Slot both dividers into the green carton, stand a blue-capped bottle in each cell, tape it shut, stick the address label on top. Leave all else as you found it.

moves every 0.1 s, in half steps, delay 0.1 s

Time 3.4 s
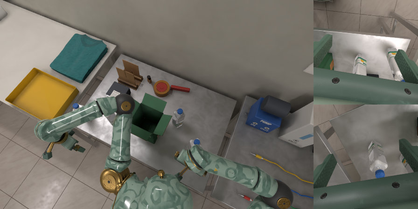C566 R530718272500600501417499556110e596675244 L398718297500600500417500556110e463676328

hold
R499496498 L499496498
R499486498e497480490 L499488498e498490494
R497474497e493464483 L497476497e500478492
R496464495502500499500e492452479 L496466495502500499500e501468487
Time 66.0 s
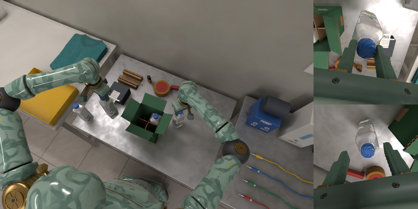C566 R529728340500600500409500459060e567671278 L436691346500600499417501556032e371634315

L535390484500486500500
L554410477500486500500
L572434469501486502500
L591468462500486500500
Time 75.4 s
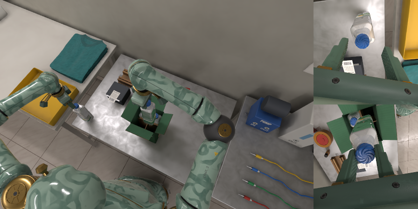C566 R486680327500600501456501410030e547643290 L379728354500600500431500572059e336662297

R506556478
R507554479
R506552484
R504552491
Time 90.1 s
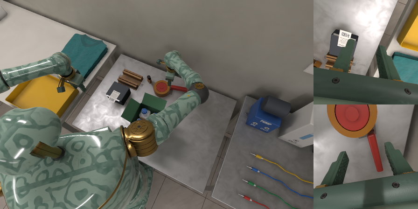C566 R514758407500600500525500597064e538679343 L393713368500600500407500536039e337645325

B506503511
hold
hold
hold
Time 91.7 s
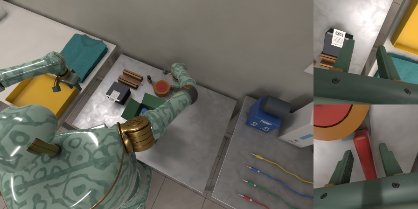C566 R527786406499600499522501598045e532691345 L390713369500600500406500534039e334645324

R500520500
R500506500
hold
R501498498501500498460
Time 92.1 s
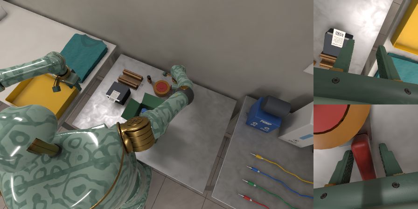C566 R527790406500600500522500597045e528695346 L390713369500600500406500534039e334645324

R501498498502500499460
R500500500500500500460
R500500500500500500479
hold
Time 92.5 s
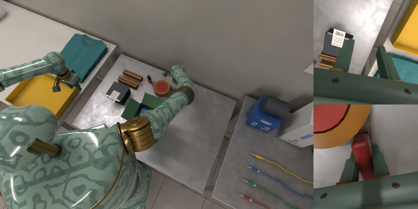C566 R527790406500600500522500598021e528694346 L390713368500600500406500534039e334645324

hold
R491476505501494502500 L506478513512494497503
R482452509501484504500 L511458526523488492505
R469436517502468508500 L511448532526484491500
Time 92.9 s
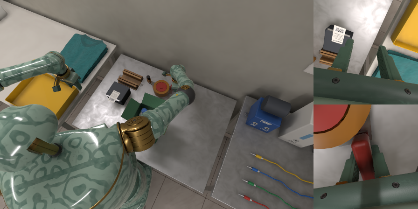C566 R526788406500600500519500598022e529694346 L391710371501600506405499532044e334645324

R458436522503454512500 L510454528524484491500
R453442526503448512500 L507470519517490493500
R452444528503446512500
R452446528503446510500
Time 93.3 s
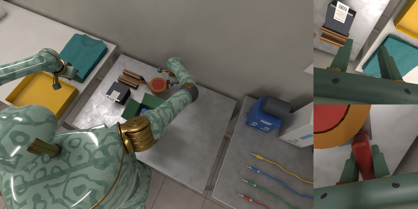C566 R517776411494600501485498599022e532688346 L393703376505598520403501523044e332640322

R452444530505446509500
R454446529506446507500e486484518
R456446527506446507500e485484521
R456446527506446507500e483488521
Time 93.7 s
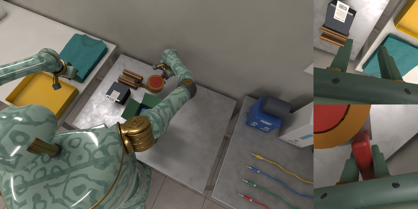C566 R506763418489599502442492581022e529685350 L393703376505598520403501523044e332640322

R456446527506446507500e481490520
R458444528508446506500e479490522
R460444528507446504500e475488523
R460446528507446502500e472488525
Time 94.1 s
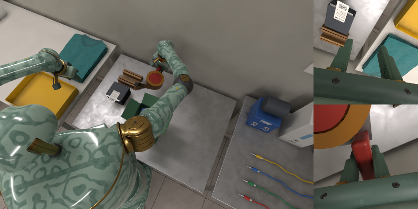C566 R497752424484599502415485550022e525683354 L393703376505598520403501523044e332640322

R460444528507446502500e470486525
R460444528509446502500
R460442528509446502500
R460442528509446502500
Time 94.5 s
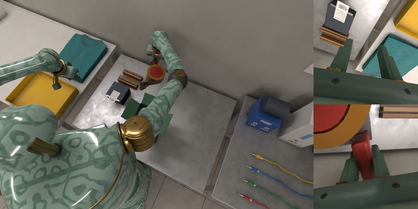C566 R490742429483598502403483516022e520680358 L393703376505598520403501523044e332640322

R462442527509446502500
R461442523508446500500
R459444518508446500500
R457446510508446500500
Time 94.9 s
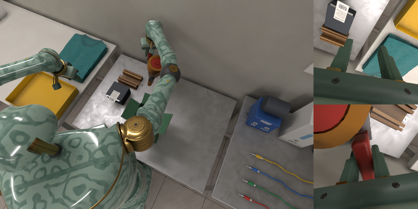C566 R480729436481598502407482469022e510676364 L393703376505598520403501523044e332640322

R457450504508446500500
R460452497506446498500
R463454494506446498500
R462458490506446498500
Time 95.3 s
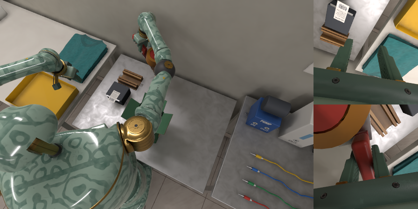C566 R472719436480598500427485433022e505672367 L393703376505598520403501523044e332640322

R463462486506446498500
R464464483506446498500
R465462481508446498500
R467464480508446498500
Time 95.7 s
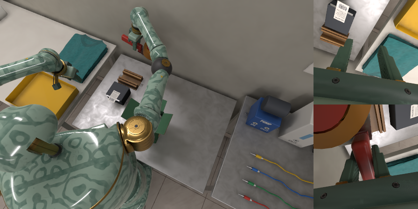C566 R464712433481598498460490409022e502670368 L393703376505598520403501523044e332640322

R469464480505444496500
R470466481505444496500
R468464482507446496500
R470464481507448496500
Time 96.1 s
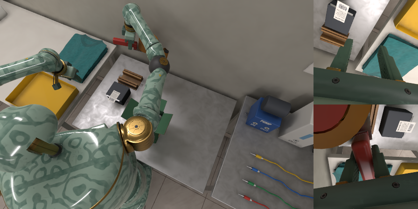C566 R458705429483598495500495400022e499668369 L393703376505598520403501523044e332640322

R472464483507448496500
R475470486505454496500
R480476489505464496500
R490484493503480497500
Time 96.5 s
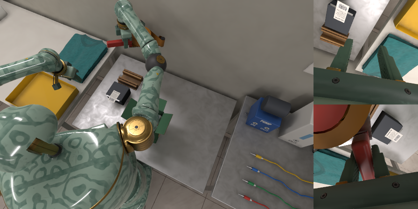C566 R453700426486599494531499405022e496667370 L393703376505598520403501523044e332640322

R499492496503494497500
hold
hold
R500496500
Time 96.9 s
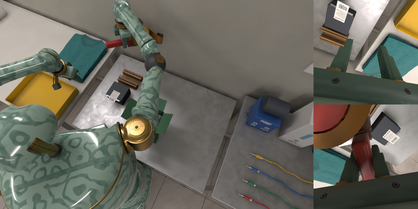C566 R452699426487599495536500407022e495666370 L393703376505598520403501523044e332640322

hold
hold
L499500496
hold
hold
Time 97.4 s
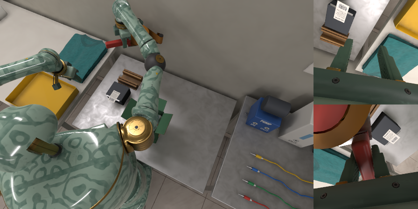C566 R452699426487599495536500407022e495666370 L393703376505598520403501523044e332640322

L499498498
hold
B499501497
B496503489
L501498498501500502500 B491506478
B487509466
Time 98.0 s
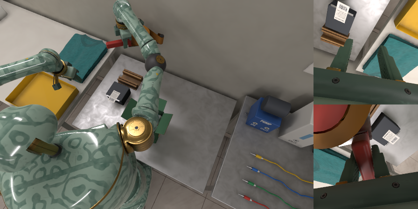C566 R455699424487599495534499406022e498666366 L395703375506598520403501525044e333640323

B483512455
L499498496 B479515445
B476518437
B474520430
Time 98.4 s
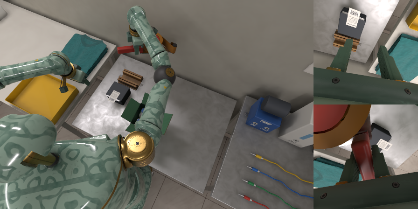C566 R475699410486599497521499402022e510666343 L408703370508598519408500539044e341640327

B472521425
B471522422
B470522420
B470522420
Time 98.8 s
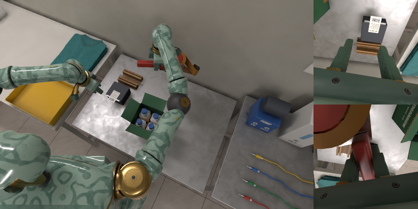C566 R501699381486599500498500400022e521666308 L428703357512598517419500558044e353640331

B471522423
B473521428
B476519434
B478516441
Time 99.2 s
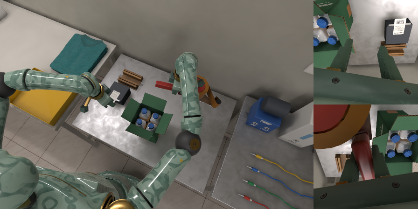C566 R519699352486599503478500402022e524666281 L442703343515598514432500573044e362640332

B481514450
B485511461
B489507472
B494504483
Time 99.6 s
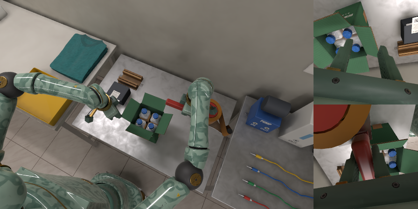C566 R529699326487599505463500407022e523666254 L452703329517598512445500583044e371640331

hold
hold
hold
hold
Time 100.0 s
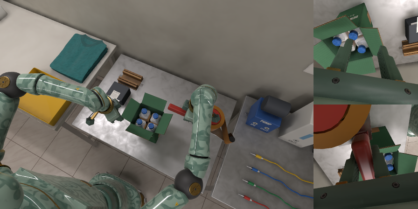C566 R530699323487599505461500408022e522666252 L453703328517598511446500584044e372640332

hold
hold
hold
R516540489494500485500 L498510507501492487500
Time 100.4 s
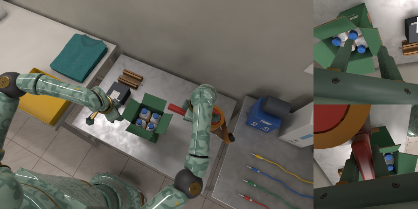C566 R530699323487599505461500408022e522666252 L453703328517598511446500584044e372640332

R532582481488502472500 L496520514501482475500
R539604477486502466500 L494524516500478469500
R538600479486502466500 L496522516502478468500
R530596481486502466500 L496522516502480470500
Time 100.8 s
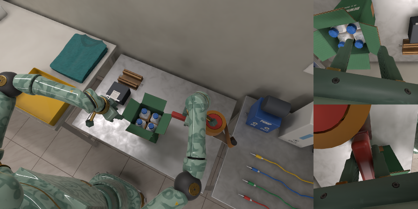C566 R538719319507600496460500408022e522676250 L452708331535592516436511576044e362646335

R516584489488502470500 L494522516502480470500
R483550507492502479500 L493522519500478469500
R456512521 L493522519500478469500
R452472522 L493520519502478468500
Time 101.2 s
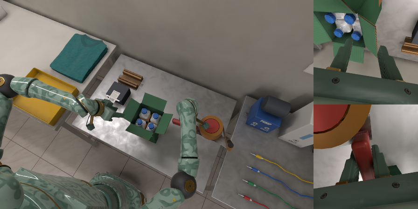C566 R535731320521597491459500409022e519682253 L451713335551583523429526566044e353654337

R464448514 L492520517502480468500
R463444517 L494522516502480468500
R452454522 L497524518502478470500
R441468527 L508530521503480472500
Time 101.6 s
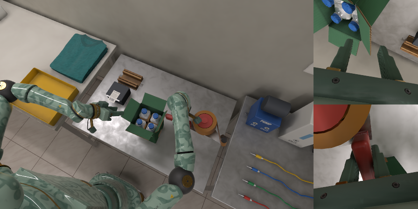C566 R527722323521597491458500409022e517677256 L450718338564569533427541555044e346666337

R440482529 L521536517501482475500
R447510525 L538532504501490483500
R456532521 L550520492
R468544513 L548492487502500501500e554494499
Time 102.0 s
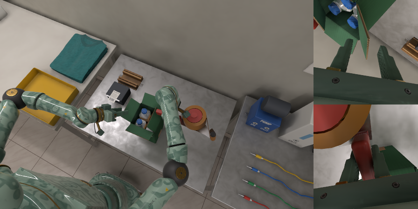C566 R516724329521597491459500409022e512678262 L458724340569561539429549550044e350678336

R479542508 L539468483505500509500
R490526503 L538462479509500518500
L543470476512500528497
L547484474515500531500
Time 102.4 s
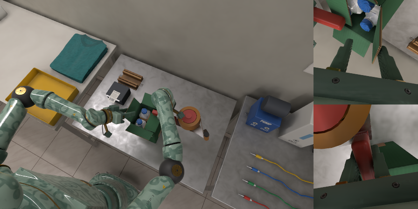C566 R513730330520598491459500409022e510681263 L466719337561567543423537552042e365670336

L547498474515502533500
L545514475516502535500
L542526478515500533500
L538536479512500528500
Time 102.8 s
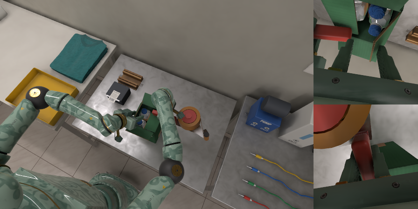C566 R513730330520598491459500409022e510681263 L476721332544574551417512555042e385665329

L531544483508500523500e565508459
L521546488506500513500
R508496498 L512542492
R539488489504500493500 L505526495
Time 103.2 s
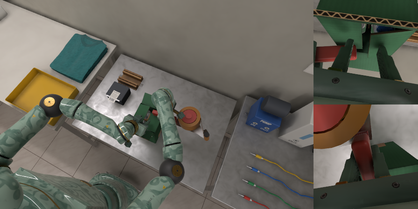C566 R513730330520598491459500409022e510681263 L481729330535576555416499555042e396668322

R572480484510500491500
R584490495519500486500
R575508516529500484500 L501502498498502501500
R553524541532500481500 L499502498
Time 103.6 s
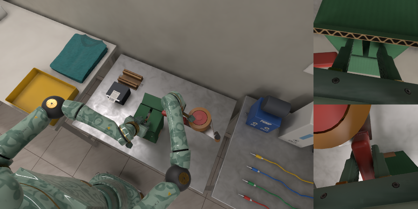C566 R527728329525597501459512409022e515681257 L481730330535576555416499555041e396669322

R533530557532500481500
R496526566527500484500
R464518564521500488500
R437506555
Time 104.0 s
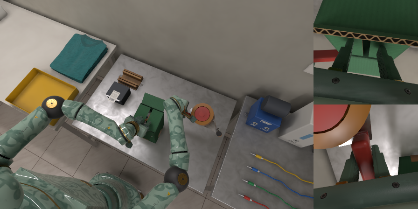C566 R530735343535591522462535415022e512687258 L481730330535576554417499555041e396669322

R428492539
R448466521
R474448503498500499500
R488438487492500502500
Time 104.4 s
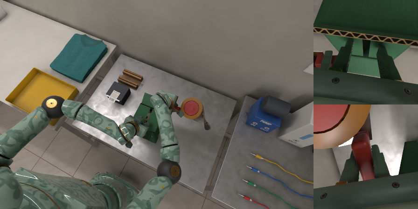C566 R519730347536590523462537415022e508685263 L481730330535576554417500555041e396669322

R485440475487498506500
R479448460481498507500
R475460449477500508500
R474478443472500510500
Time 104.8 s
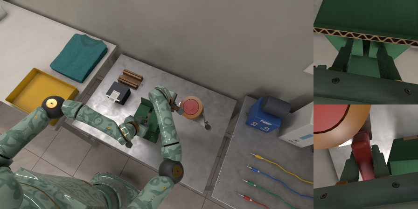C566 R516721341531594515460527412022e509682263 L481730330535576554417500555041e396669322

R474496443468500513500
R475516449470498512500
R479534456474498509500
R485544469483498505500
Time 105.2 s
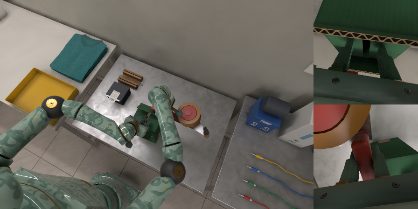C566 R511723330521598494458503409022e511680262 L481730330535576554417500555041e396669322

R493542481
R497524490
hold
hold
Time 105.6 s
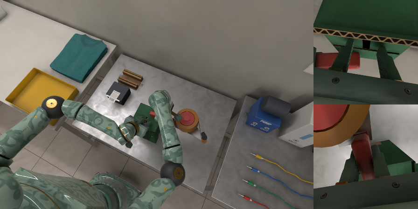C566 R510729327519598491459500409022e511683261 L481730330535576554417500555041e396669322

L490470486502506501500
L480440474507514502500
L475442476511522503500
L474462482514530506500
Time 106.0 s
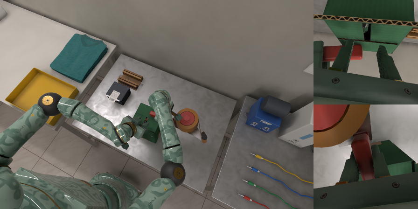C566 R510728327519598491459500409022e511683261 L479723327538575554421497561041e394665324

R500500500 L475474486517532508500
L475478486516532506500e473476516
L475480484516532506500
L475482484516532506500
